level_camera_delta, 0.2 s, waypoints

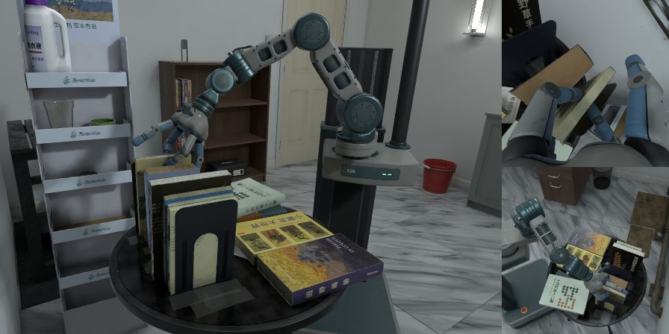R -217 294 930, -51 77 -37, -55 4 83, 15, tips 0 -21 156, 98 0 156, 0 13 152, -99 0 155. Camera 508, 1 31 95, 100 -3 0

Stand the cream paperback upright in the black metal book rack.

R502490502500500500501t500501499i501500500m500504502r499500499
